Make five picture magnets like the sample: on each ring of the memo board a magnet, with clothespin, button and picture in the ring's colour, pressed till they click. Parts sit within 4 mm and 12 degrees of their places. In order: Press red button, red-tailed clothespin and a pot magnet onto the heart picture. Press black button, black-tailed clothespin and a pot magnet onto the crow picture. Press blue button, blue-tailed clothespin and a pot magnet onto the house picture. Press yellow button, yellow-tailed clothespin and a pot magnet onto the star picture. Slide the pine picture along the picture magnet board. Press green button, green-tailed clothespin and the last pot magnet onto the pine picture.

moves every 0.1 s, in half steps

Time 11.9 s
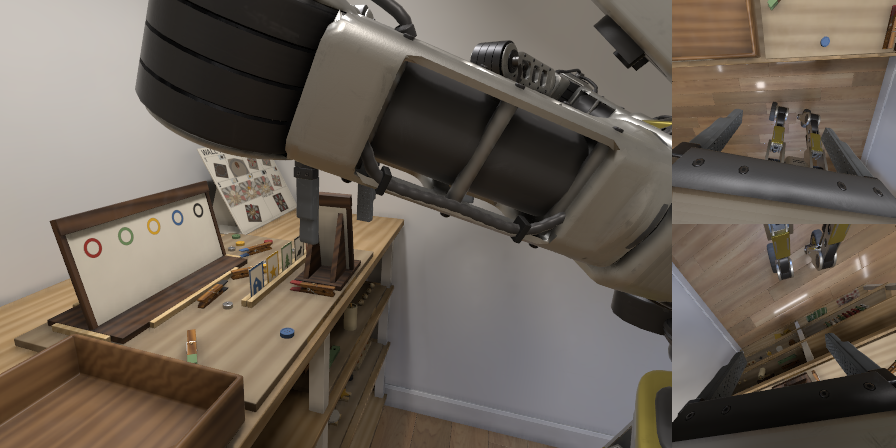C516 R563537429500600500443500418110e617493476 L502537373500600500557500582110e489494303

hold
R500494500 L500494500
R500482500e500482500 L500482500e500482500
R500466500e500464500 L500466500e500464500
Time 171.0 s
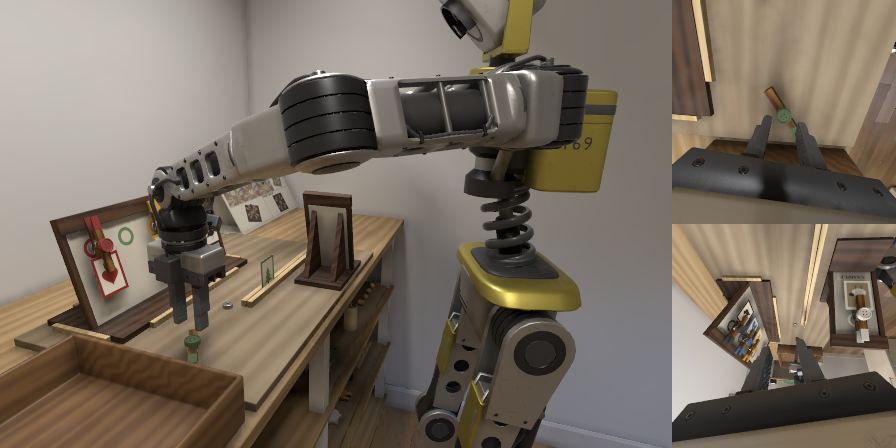C516 R467535507471578445596523482034e548505568 L445584396500600501589500455034e499505354

hold
hold
R501500497
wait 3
L500514500498502501500
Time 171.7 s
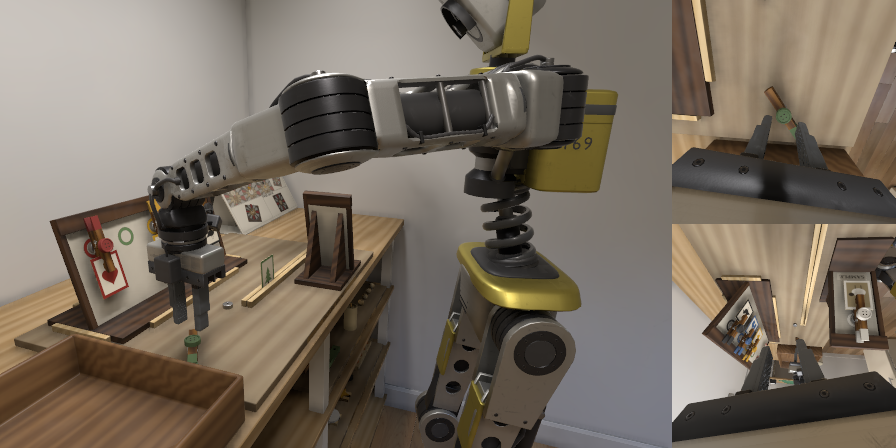C516 R468535507471578445596523483034e548505568 L445584396500600501589500455034e499505354

L498526501498504501500
L498530501
L497524499
L500518500
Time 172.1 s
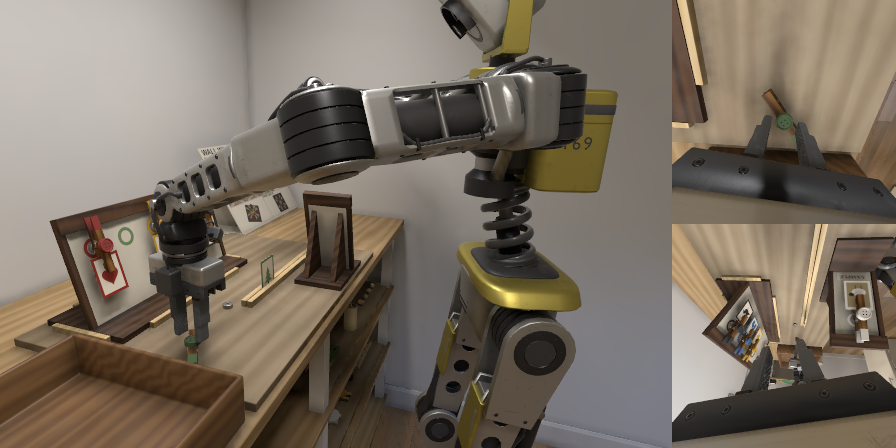C516 R467535507471578445596523483034e548505568 L445590396500600500589500454034e498508356

L500510500
hold
L500502500
hold
hold
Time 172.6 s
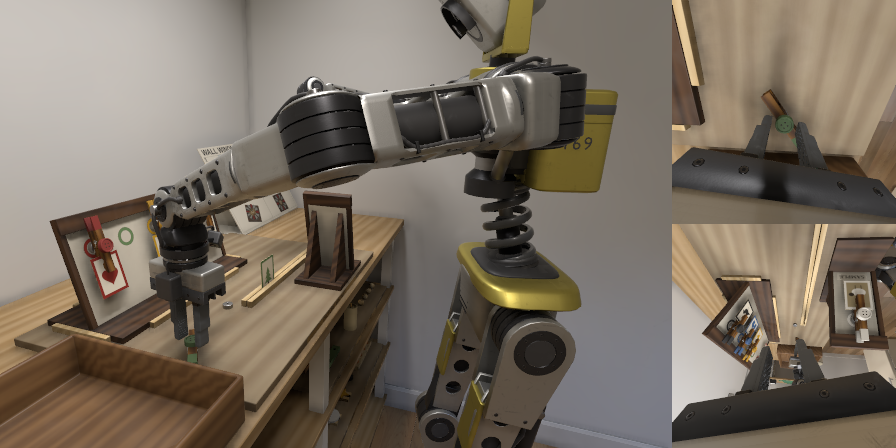C516 R467535507471578445596523483034e548505568 L445591396500600500589500454034e498509356

L500500500500500500466
hold
hold
hold
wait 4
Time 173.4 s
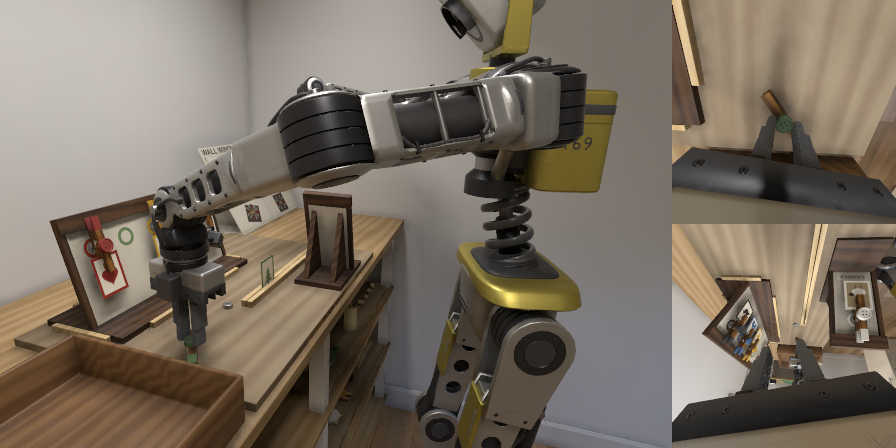C516 R467535507471578445596523483034e548505568 L445591396500600500589500454023e498509356

L500504500500496500500
L500510500502494499500
L500520500
R498502501 L502530499500498500500
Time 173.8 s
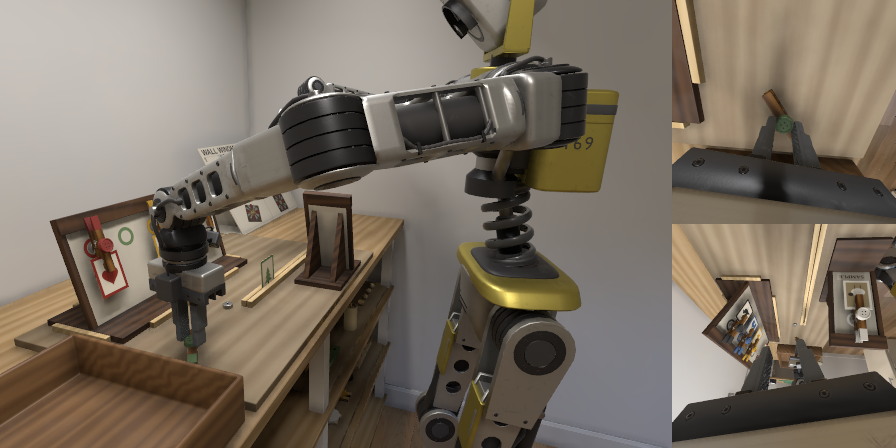C516 R468535507471578445596524483034e548505568 L445592396500600501590501456023e498509356

L502530499
L502526499
L502504499
L502482499
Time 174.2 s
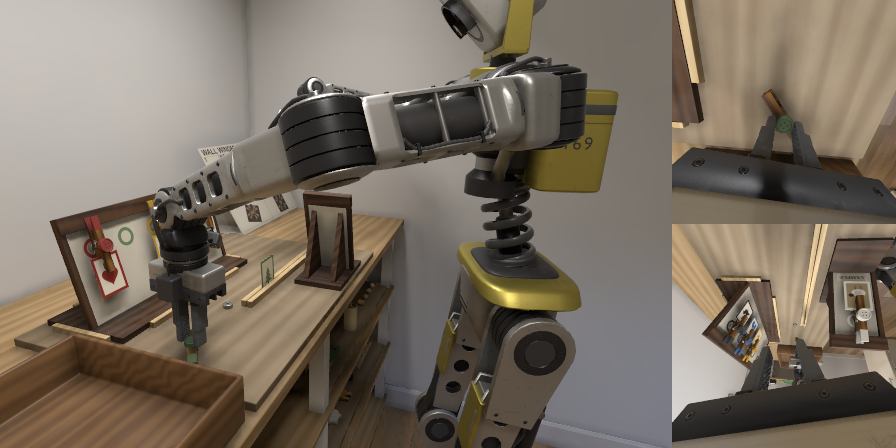C516 R467536507471578445596523483034e548505568 L445592396500600500590500457023e498510356

L500476500
hold
hold
hold
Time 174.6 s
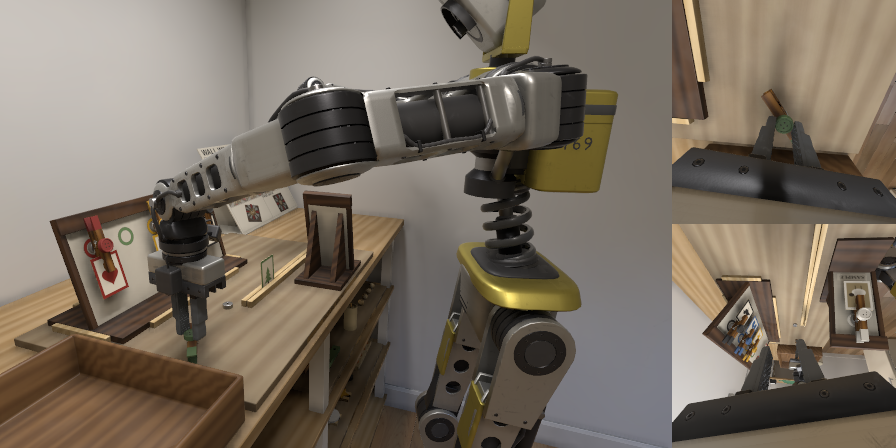C516 R467535507471578445596523483034e548505568 L445589396500600500590500457023e498508355

hold
hold
L502480516500502500500
L504464535500506500500e490476514
Re501492502 L506460564500508500500e485474531
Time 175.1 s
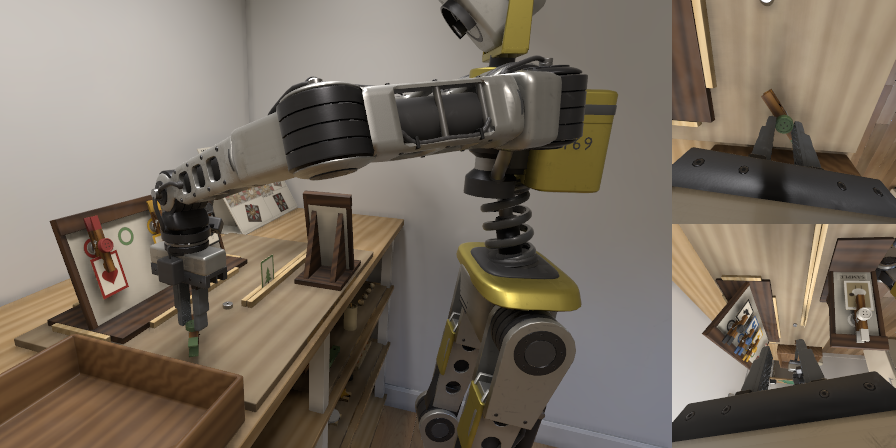C516 R467535507471578445596523483034e548505568 L445585400500600500589501455023e498506356

L507470585499508498500e479486550
L509478597499508498500e479492560
L507484599500506500500
L508490601501506502500
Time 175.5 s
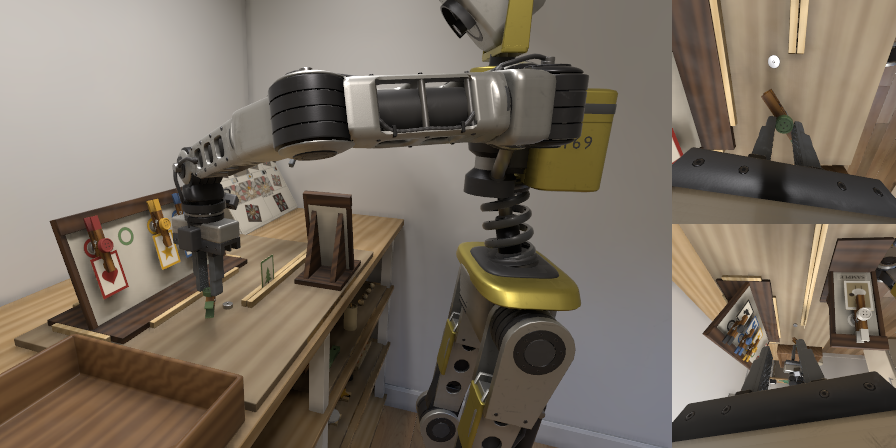C516 R467535507471578445596523483034e548503568 L447580420500600500587500450023e493503368

L509498597500508500500
L506512576500508500500
L503524552502508499500
L502520525
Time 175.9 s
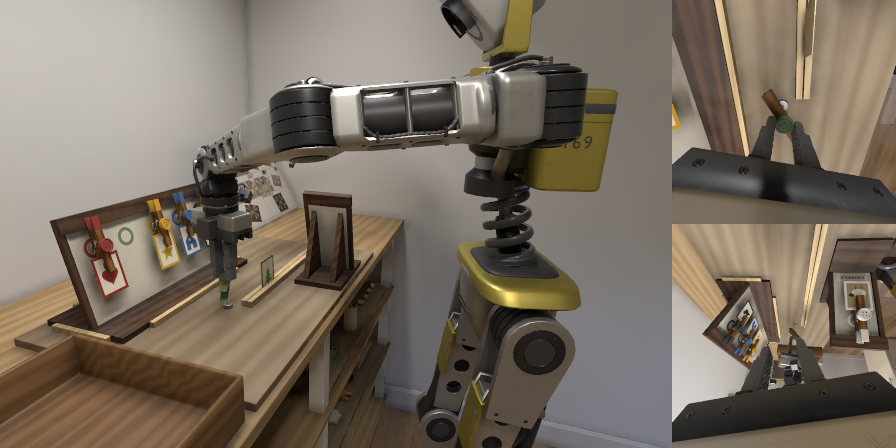C516 R467535507471578445596523483034e548503568 L449582436501600500584500445023e491507382

L501508508
hold
hold
L499512498498500501500
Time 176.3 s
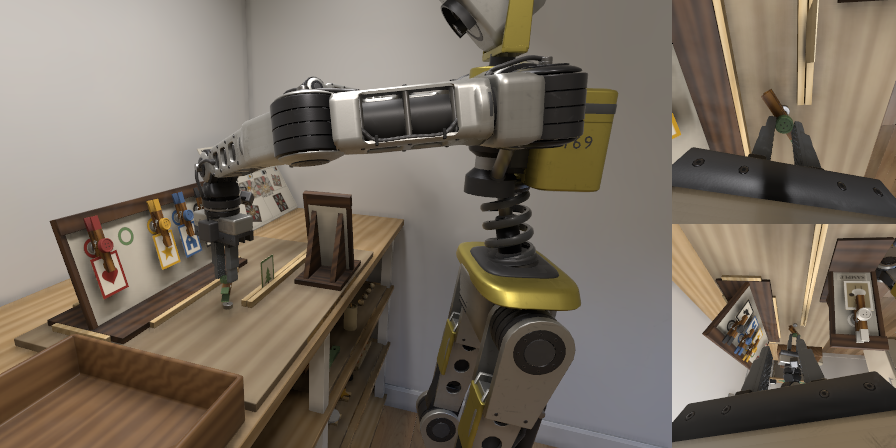C516 R467535507471578445596523483034e548503568 L449583438500600501583500445023e491508383

L499524496
L499528498
L499524498e501506504
L500522500
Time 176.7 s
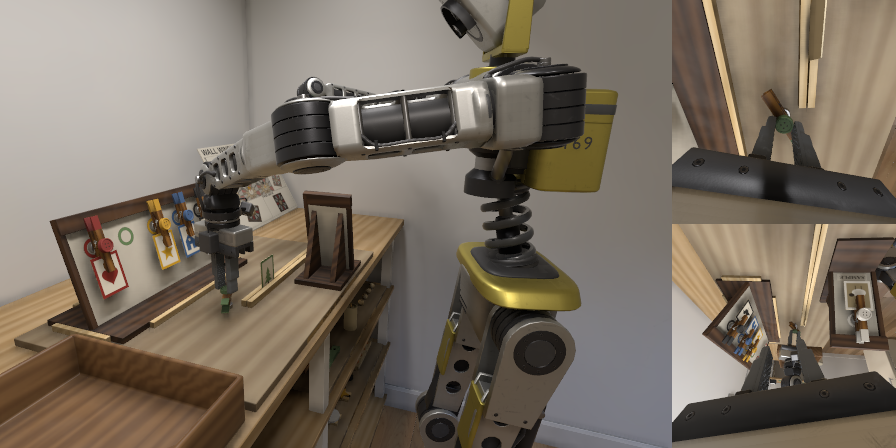C516 R467535507471578445596523483034e548504568 L448589437500600500583500445023e492510384

L500520500
L500522500
L500528500
L500528500
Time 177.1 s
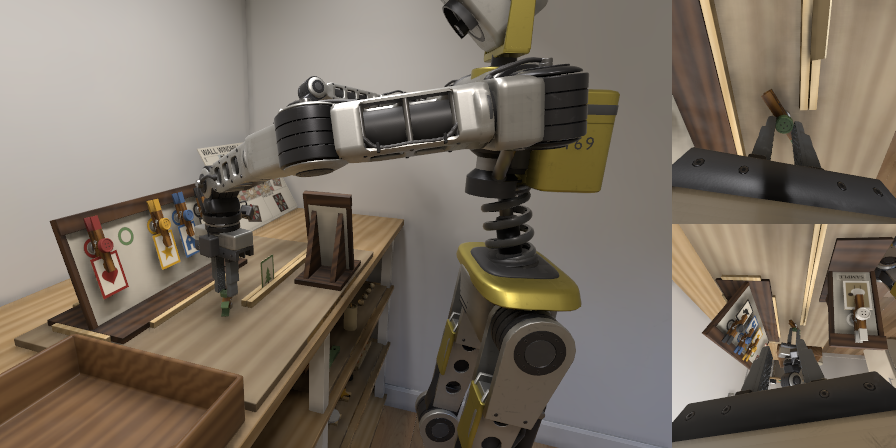C516 R468535507471578445596524483034e548504568 L448590437500600500583500445023e492511385

L501522497
L501486497
L501452497500500500500
L498448501
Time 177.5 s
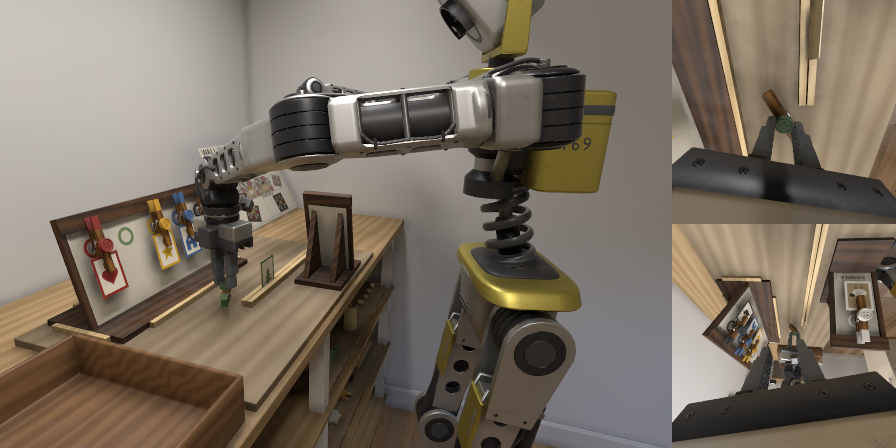C516 R467535507471578445596523483034e548504568 L448584437500600500583500445023e491509383

hold
L500496500
hold
hold
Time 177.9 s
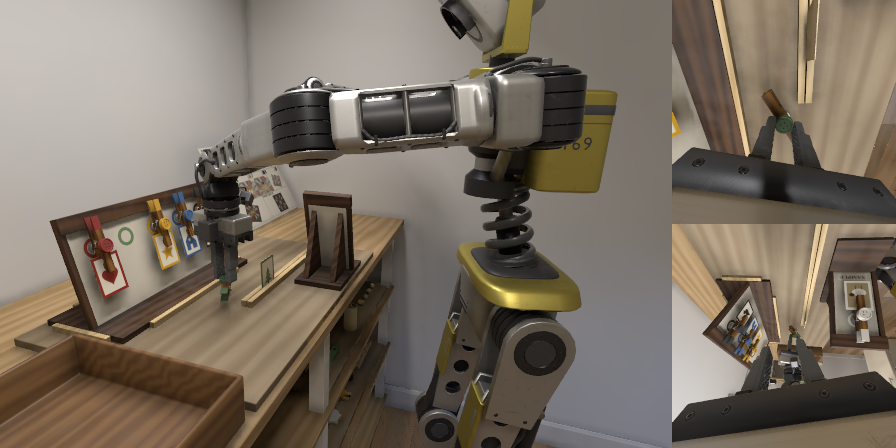C516 R467535507471578445596523483034e548504568 L448583437500600500583500445023e491507383

hold
hold
R499500498 L500498500501502502500
R500496494505502496500 L498486501503512509500
R500490489510504492500 L497472503504524518500e501468472
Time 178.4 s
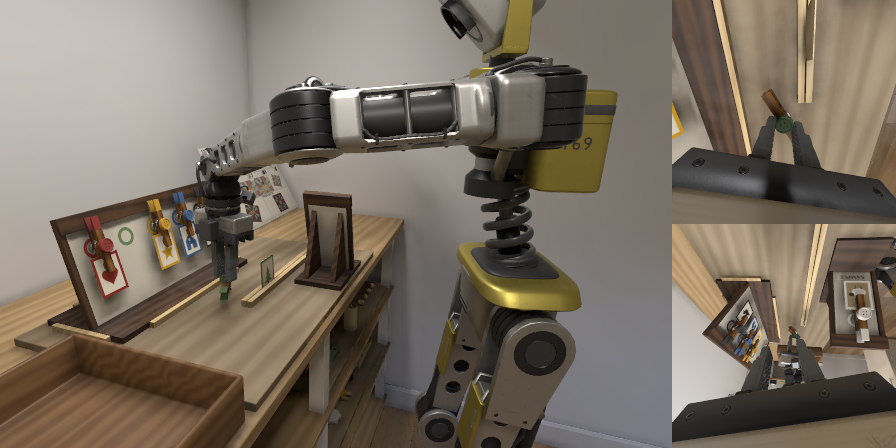C516 R467535506471579446596522482034e547504567 L448581437497600501581503442023e491506381

R502488487511504490500 L498464507505536526500
R501492485511504490500 L501462510503544533500
R500498475513504489500 L507466514503548537500
R498502458513504489500 L510470516499548539500
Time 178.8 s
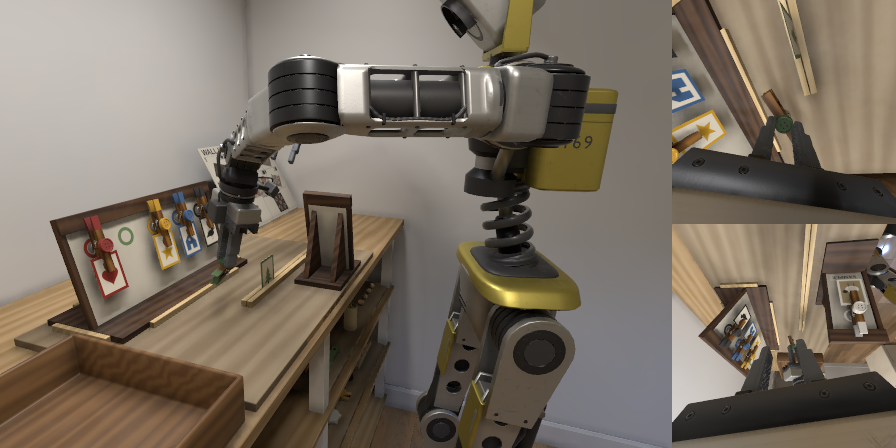C516 R467533502476586454597517481034e540502565 L449574439475596508556521420023e492499373

R497504450513504489500 L515476518496546537500
R497504450514506491500 L518478521492544539500
R496508453514506491500 L521480522491544541500
R498510452512504492500 L522482526487542543500
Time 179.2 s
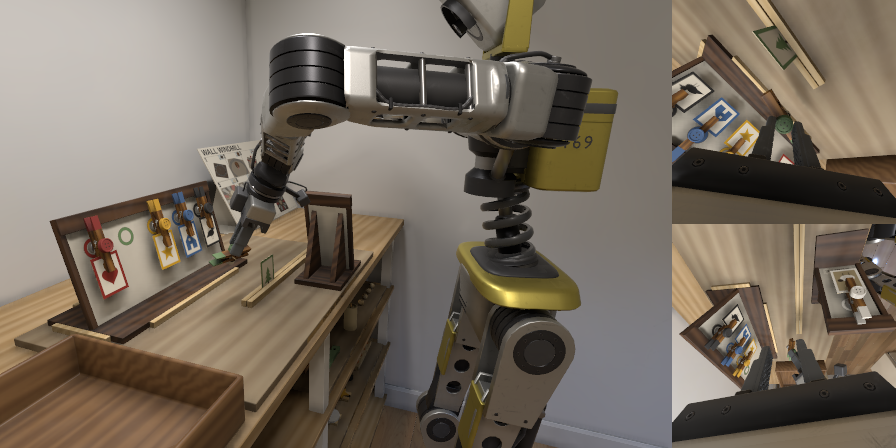C516 R467534493481591463597512479034e529501558 L452569443454588515524528407023e493494369

R497510450512504492500 L522484526486540543500
R497512450510504492500 L525486527482538545500
R495512451510504492500 L526488525480536545500
R498512452510504492500 L526490525478532546500e494500542
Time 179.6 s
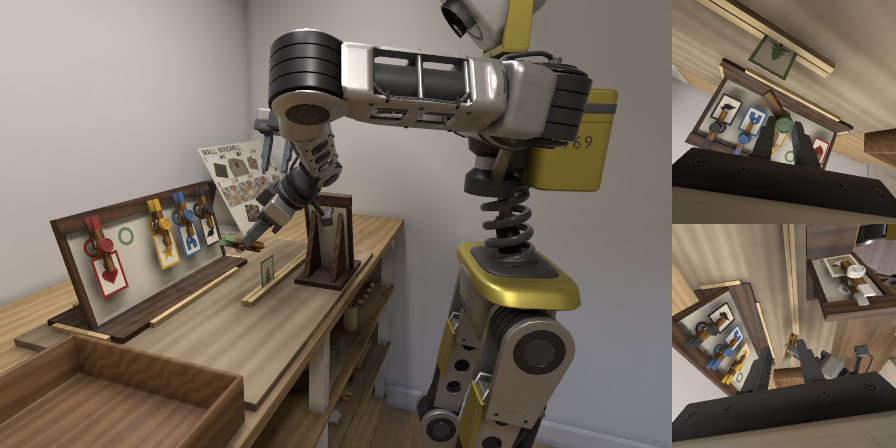C516 R466537481487595472597507476034e519500550 L458566449431569523483515403023e492494373

R498514452512504492500e458490453 L524492526476530547500
R498514452512504492500e462486454 L524492526474528547500
R498516452512504492500 L523494524472526546500
R499520454512504492500 L524498521470522547500e497526558
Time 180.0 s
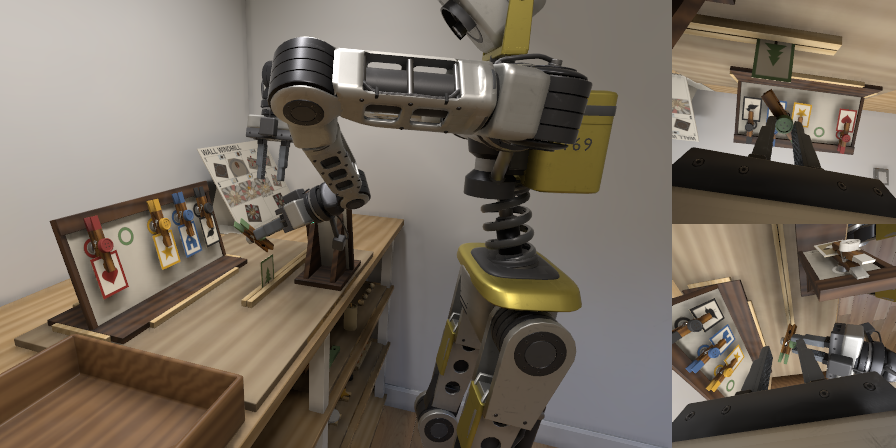C516 R466540470492598481596503474034e510498539 L463564454416547529461487409023e491494384

R497520456514504493500 L519498519469518549500
R498520458514504493500 L517502517469516549500e502574523
R499520468514506491500 L514504514467514550500e505592502
R499518479513506493500 L510506505468510547500e510580503
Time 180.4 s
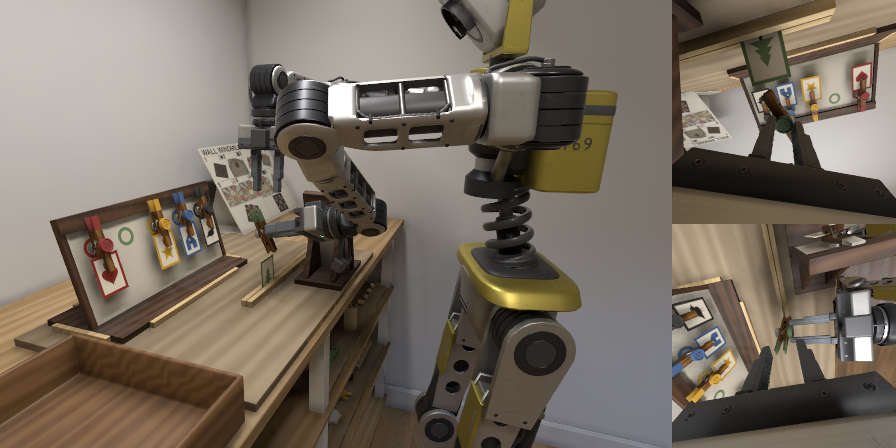C516 R465544462498600492596499470034e504497528 L467564458407521531462452421023e491508391

R500518489513504493500 L506506506472506542500e510558509
R501522491511504494500 L503508503478504533500e510544509
R502534493507502495500 L500506500488502519500e506524504
R501546497
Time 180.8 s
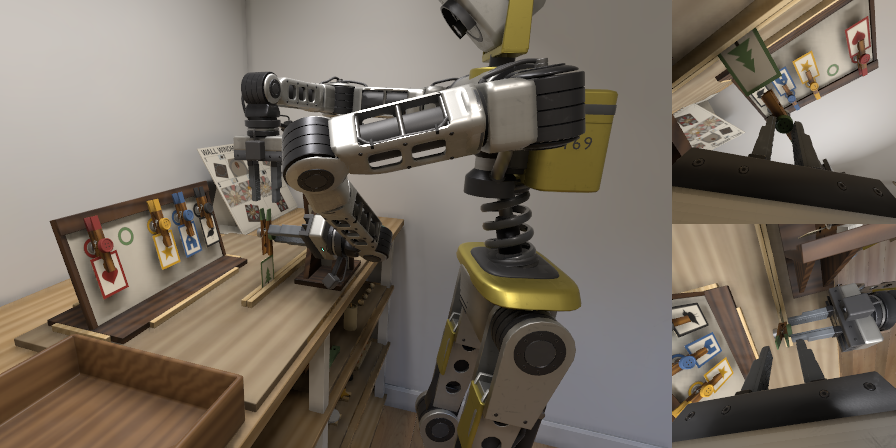C516 R465550460502600500595498468034e501498522 L468566459405503533474432432023e493517393

R502542499
R502528499
R500514500
hold
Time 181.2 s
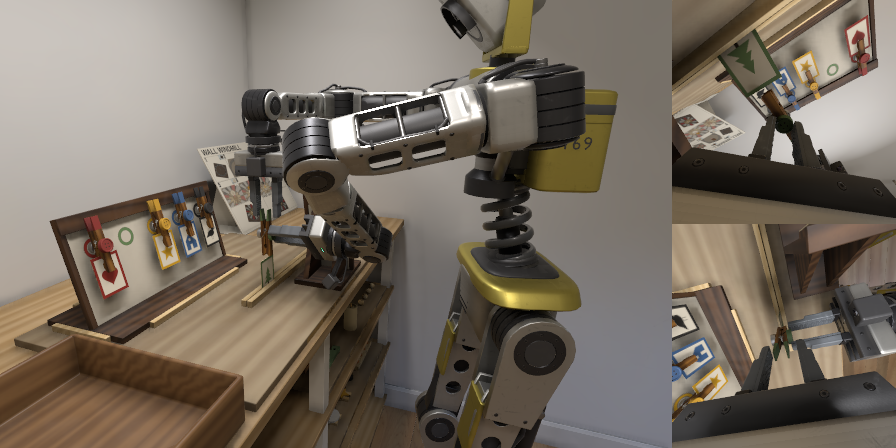C516 R465556459503600500595497468034e501502522 L468566459405503533474432432023e493517393

hold
hold
hold
R500500500500500500475
hold
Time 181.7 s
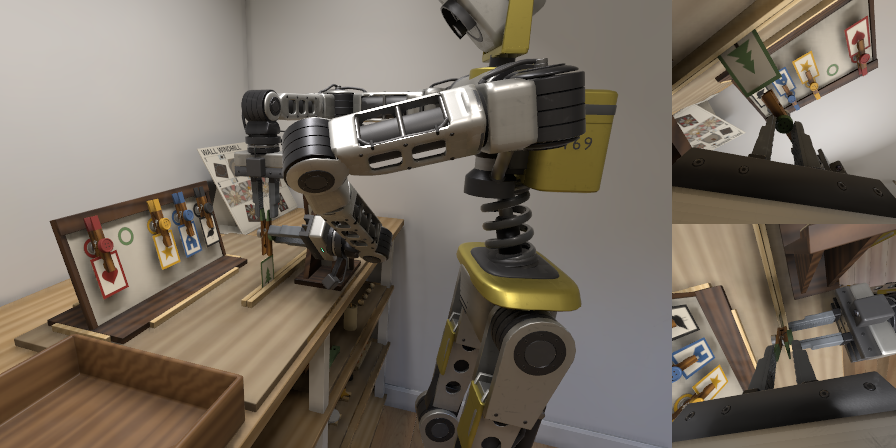C516 R465556460502600500595498468012e501502522 L468566459406503533474432432023e493517393

hold
R502500499500500500497
hold
R500500500
hold
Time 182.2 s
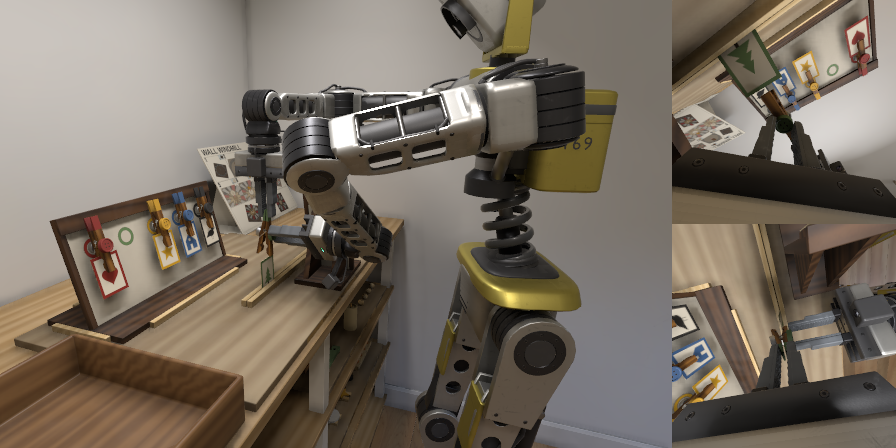C516 R465556460502600500595498468010e501502522 L468566459406503533474432432023e493517393

R504506499501500502500 L502504499501498502500
R506510498501498504500 L504510499501498504500e506522498
R504516499 L504514499e507530491
R502518499 L500518500e509530488
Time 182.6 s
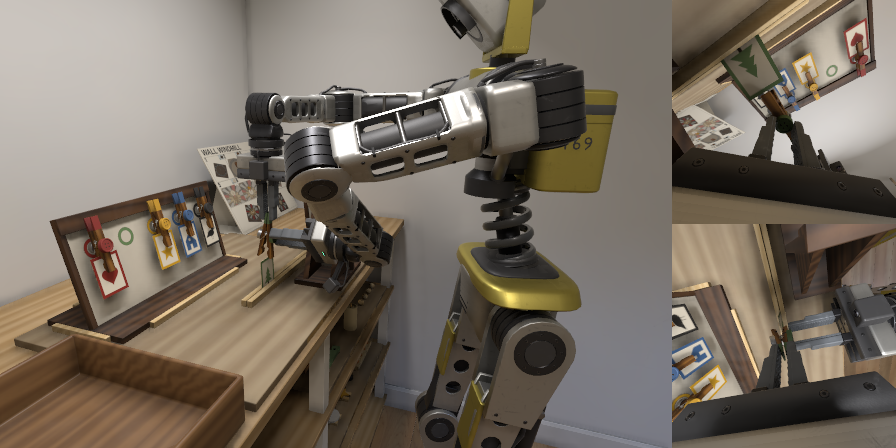C516 R466558459500600500595500469010e501503522 L469568458405502532476432431023e494521392

R500524500 L500524500e511534488
R500528500 L500528500e512538487
R500526500 L498526501e512534487
R498522501 L498522501e511528490
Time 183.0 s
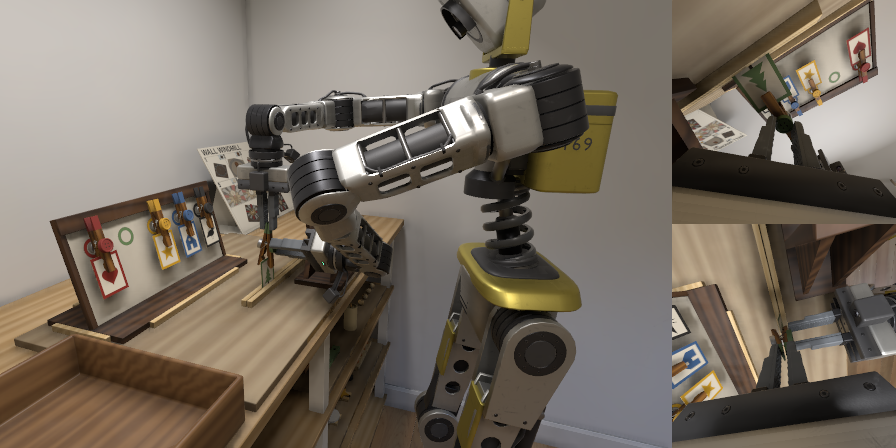C516 R466564459500600500595500469010e502505522 L469573459405502532476432431023e497528389

R500516500 L500516500e510522492
R500510500 L500510500e508516493
Le505508496
hold
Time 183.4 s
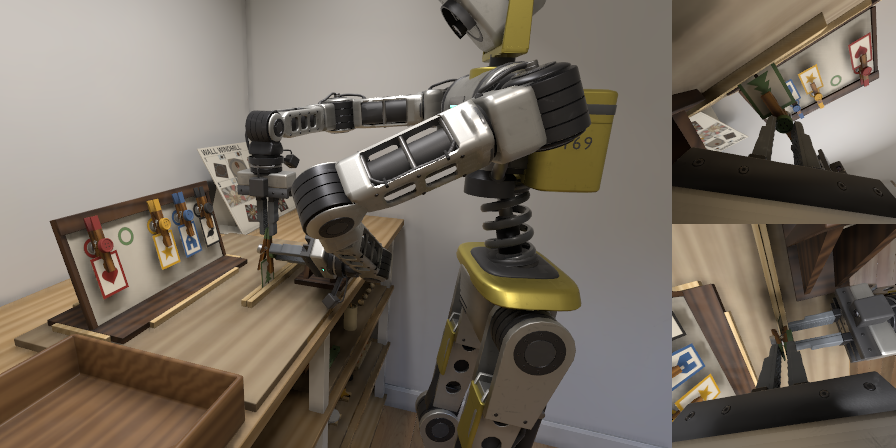C516 R466566459501600500595500469010e502506522 L469576459405502532476432431023e498532388

hold
R500500500500500500524
hold
hold
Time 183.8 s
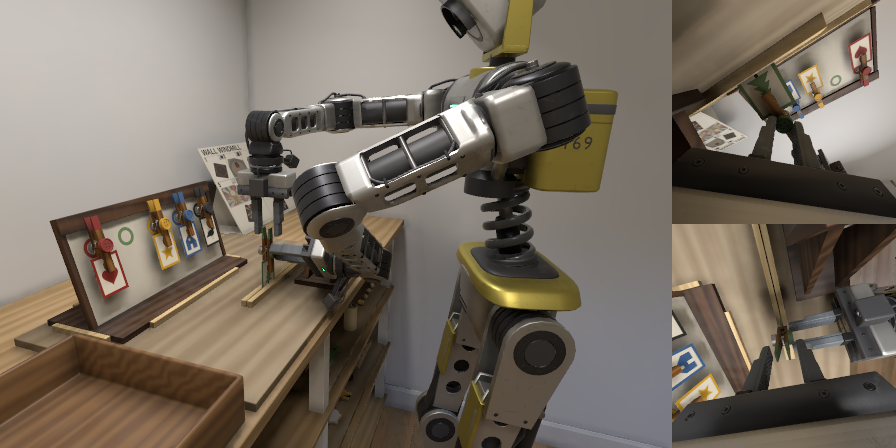C516 R466566459500600500595500469034e502506522 L469576459405502532476432431023e498532388

hold
R500496500 L500498500
R500478500 L500492500
R498454501 L500484500e500502487
R498426501 L500470500e502504476
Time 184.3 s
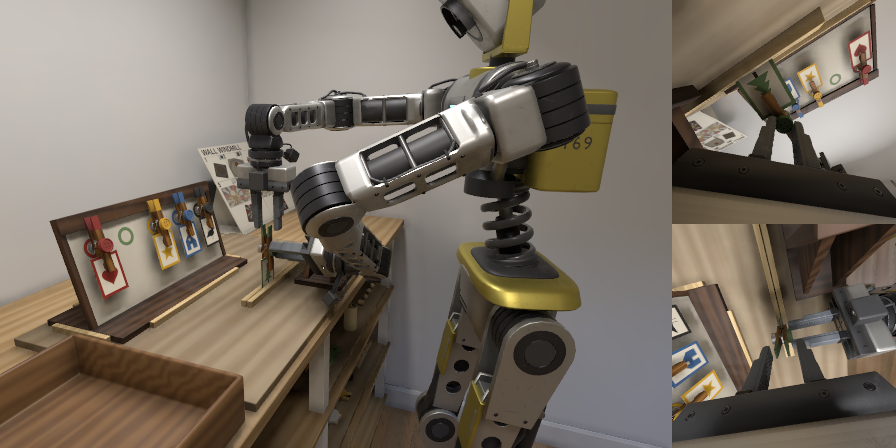C516 R466561459501600500595500469034e501504522 L468574459405502532476432431023e498531386

R498410501498500501500 L497460499e500500470
R497424510489498506500 L487458494499500496500e498490465
R498450524481494511500 L472462487497500492500e492476460
R500464555473490514500 L446470474497500491500
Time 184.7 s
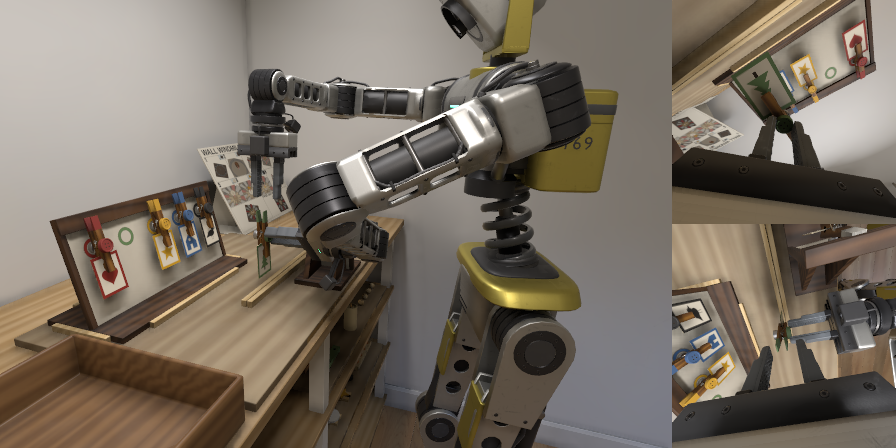C516 R465546462496600493596502471034e504498528 L465565457405505531474432432023e497529379

R503468580472490516500 L426476465497500491500
R504472594474490516500 L418480461497500492500
R506476595476490515500 L418484459497500492500
R505478598477492514500 L416488460497500492500
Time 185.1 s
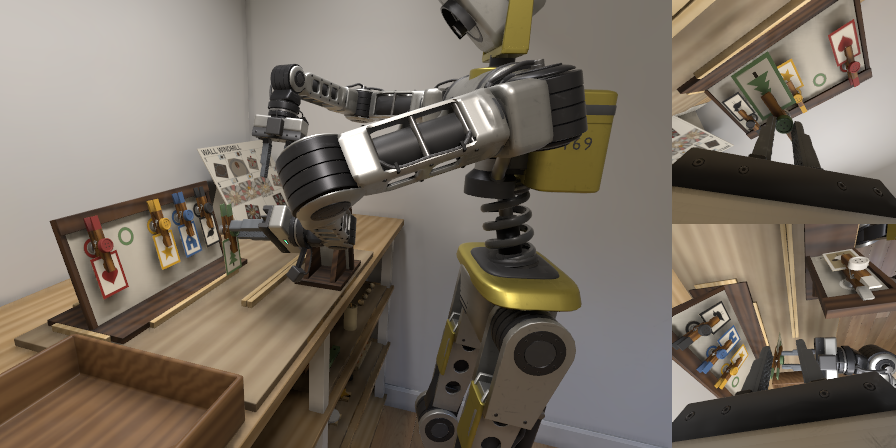C516 R466540478487596475597507477034e519501550 L451561450406511531470432433023e496520369

R505480598477492514500e592504576 L416488460497500492500
R505482598476492517500 L416490460497500492500
R505484592475492519500 L415492462497500492500
R502494567475492519500 L413494465497500492500e497470492
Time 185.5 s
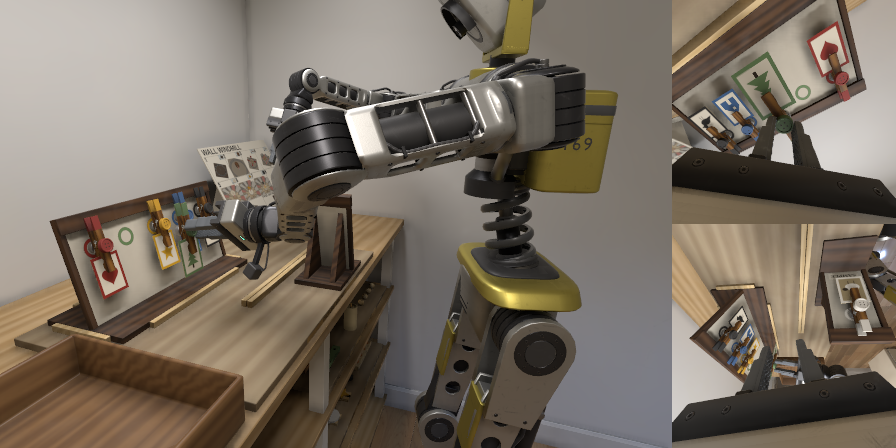C516 R468535502476586455597517481034e540503565 L430559441407518531465433435023e496513363

R501500538479492518500 L415496469497500491500
R499500515487496511500 L427502479497500491500
R499500504 L444506490497500491500
L470504498
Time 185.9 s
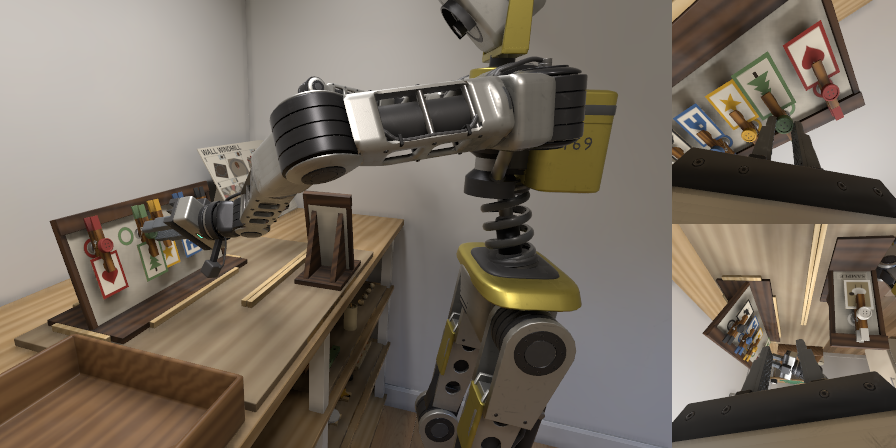C516 R468535507470578445595524482034e548504568 L414559436408525531461433436023e495509365

L492500501
hold
hold
hold
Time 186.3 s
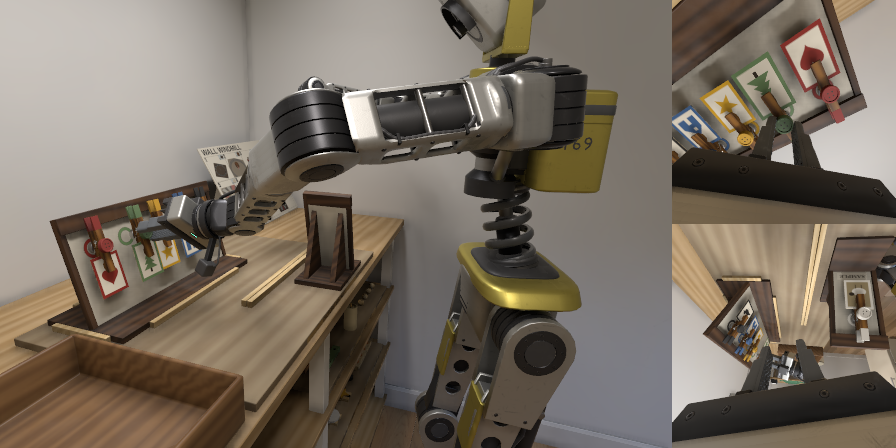C516 R468535507470578445595523482034e548504568 L413559436408526531460434437023e494509365

L494502502499500498509
L489504504497500499500
L485504505498500501509
L485506505498500501509
